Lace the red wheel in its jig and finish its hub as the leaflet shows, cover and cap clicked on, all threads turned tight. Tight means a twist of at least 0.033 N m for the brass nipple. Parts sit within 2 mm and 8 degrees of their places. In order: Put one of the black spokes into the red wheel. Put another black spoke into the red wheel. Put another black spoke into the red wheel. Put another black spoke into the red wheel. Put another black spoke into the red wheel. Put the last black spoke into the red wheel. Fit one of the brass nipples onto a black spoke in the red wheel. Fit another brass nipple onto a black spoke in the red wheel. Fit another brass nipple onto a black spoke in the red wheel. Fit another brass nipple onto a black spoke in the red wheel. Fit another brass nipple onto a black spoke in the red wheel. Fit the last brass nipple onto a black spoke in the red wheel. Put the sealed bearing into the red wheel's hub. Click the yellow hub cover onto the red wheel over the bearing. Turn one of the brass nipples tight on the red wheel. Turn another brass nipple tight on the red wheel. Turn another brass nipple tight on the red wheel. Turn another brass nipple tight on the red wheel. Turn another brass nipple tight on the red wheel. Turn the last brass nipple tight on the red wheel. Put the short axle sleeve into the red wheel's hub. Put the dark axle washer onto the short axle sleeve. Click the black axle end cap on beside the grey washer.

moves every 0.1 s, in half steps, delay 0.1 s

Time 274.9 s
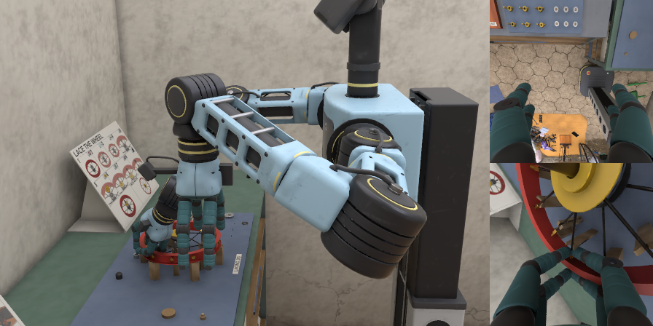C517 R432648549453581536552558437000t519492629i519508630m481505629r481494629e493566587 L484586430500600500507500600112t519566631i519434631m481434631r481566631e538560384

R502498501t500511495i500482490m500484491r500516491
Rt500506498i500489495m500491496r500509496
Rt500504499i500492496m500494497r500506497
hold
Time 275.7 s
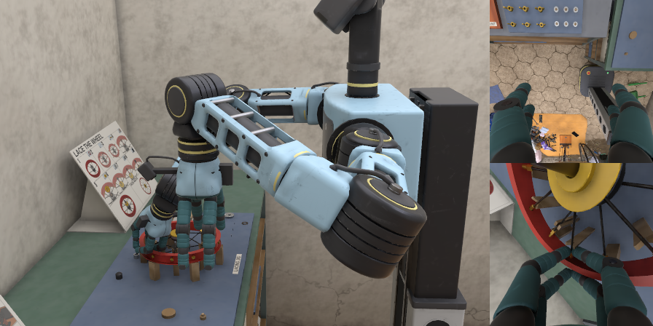C517 R432648549455583532552553433001t519492630i519509630m481506630r481493630e493565589 L484586430500600500507500600112t519566631i519434631m481434631r481566631e538560384

hold
hold
R503496502495502497500
R505490503484506492500
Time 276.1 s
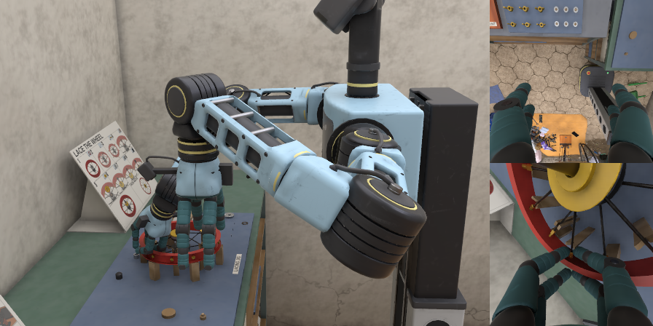C517 R432648549455584532552553433004t519490629i519510630m481508630r481492629e493565589 L484586430500600500507500600112t519566631i519434631m481434631r481566631e538560384

R504486509463512484500t500498500i500501500m500501500r500498500
R500484514435522472500t500499500
R495488523414530461500t500498501i500502501m500504501r500496501
R489490529397536453500t500497501i500503501m500504501r500496501
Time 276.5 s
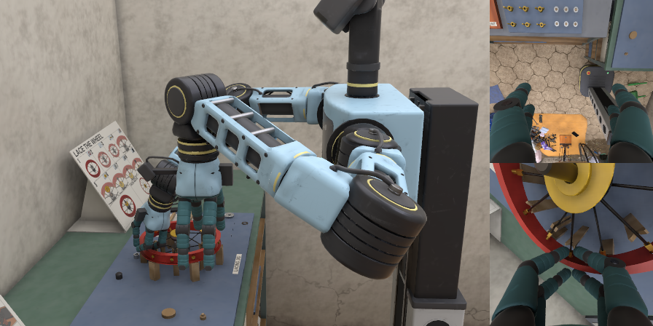C517 R433646550465592519551535421005t519489629i519511630m481509630r481491629e496566596 L484586429500600500507500600112t519566631i519434631m481434631r481566631e538560384

R487498529392538450500t500498502i500502501r500497502
R486506527393540448500m500502501r500498501
R489512521405534453500
R493514515423528461500
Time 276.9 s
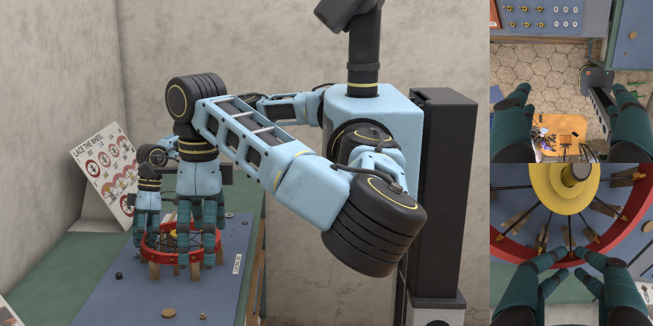C517 R432646553491594466532470410010t519487631i519513631m481512630r481488631e502575606 L484586430500600500507500600112t519566631i519434631m481434631r481566631e539560384

R496514507444520472500
R499510502464512482500
R501506498480506490500t500503499i500497499m500497499r500503499
Rt500504498i500495498m500495498r500505498
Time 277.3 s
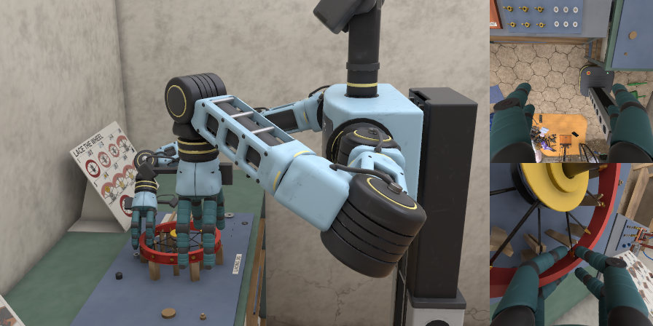C517 R430648554501575434511434425010t519487631i519513631m481513631r481487631e503584603 L484586430500600500507500600112t519566631i519434631m481434631r481566631e539560384

hold
Rt500502499
hold
hold
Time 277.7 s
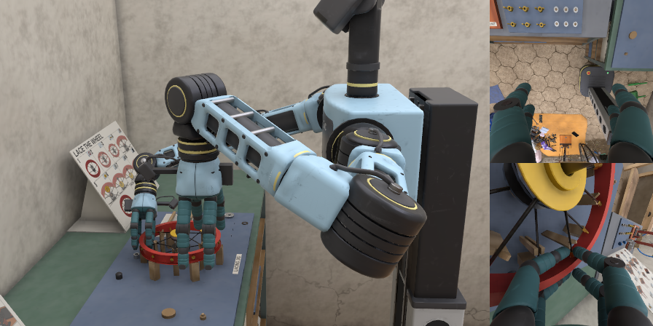C517 R430648553502573431509432428003t519491630i519510630m481508629r481492629e502585601 L484586430500600500507500600112t519566631i519434631m481434631r481566631e538560384

Rt500504499i500494498m500495498r500505498
Rt500506498i500491496m500492497r500508497
R503498499505498503500i500490496m500492497r500508497
R502496497515496509500i500491497m500494498r500506498
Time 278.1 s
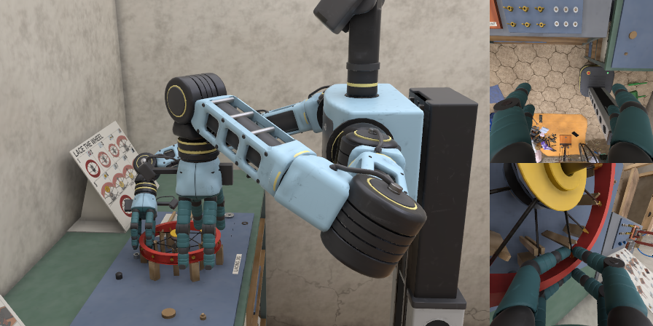C517 R430648553502573431509432428001t519492630i519509629m481507629r481494629e502585601 L484586430500600500507500600112t519566631i519434631m481434631r481566631e538560384

R503494495532490520500
R504492490548484530500
R506492490559480534500m500494497
R506492487565476536500
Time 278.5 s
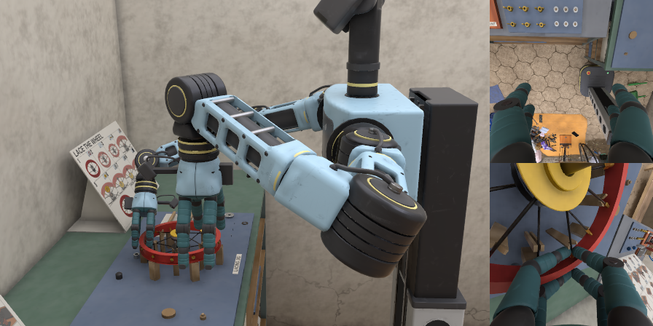C517 R431648553496585448521450416000t519492630i519508630m481506629r481494629e503579605 L484586430500600500507500600112t519566631i519434631m481434631r481566631e538560384

R506494487567476537500
R507496485568476535500t500505498i500490496m500493497r500507497
R508498486568476535500t500507497i500488494m500490495r500510495e474444465
R508500486569474533500t500509496i500485493m500488494r500512494e471450452
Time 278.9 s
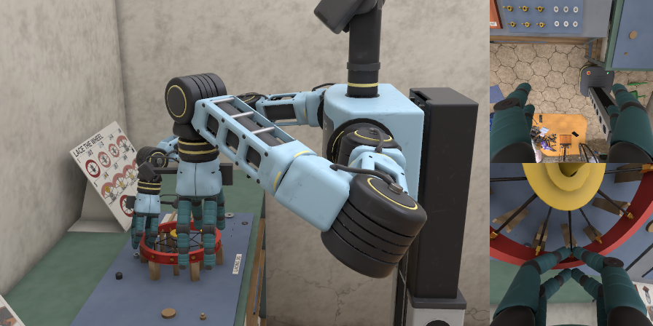C517 R431647551484596479539486409000t519492630i519508630m481506629r481494629e501572604 L484586430500600500507500600112t519566631i519434631m481434631r481566631e538560384

R509502489570474532500t500511495i500484491m500486492r500514492
R509502489570476532500t500512494i500482490m500483491r500516491
R509504489572476533500t500513493i500480488m500481489r500518489
R509508489573478531500
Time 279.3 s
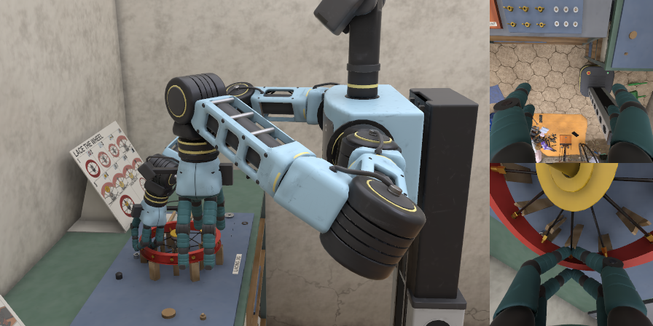C517 R432648550464591519551536422000t519492629i519507629m481505629r481495629e494564592 L484586430500600500507500600112t519566631i519434631m481434631r481566631e538560384

R508508491566480527500i500480489
R506506494555484522500
R505504496538488514500
R504502498521494508500
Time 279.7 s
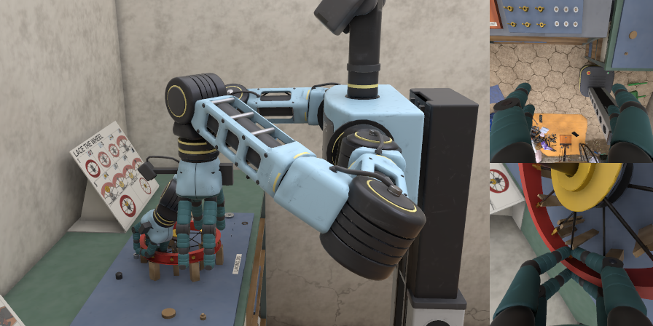C517 R433648549447573544551568448000t519492629i519507629m481505629r481495628e491565580 L484586430500600500507500600112t519566631i519434631m481434631r481566631e538560384

R502500501502500501500
R498498503483506494500
R497496505468510487500
R496494507460514485500
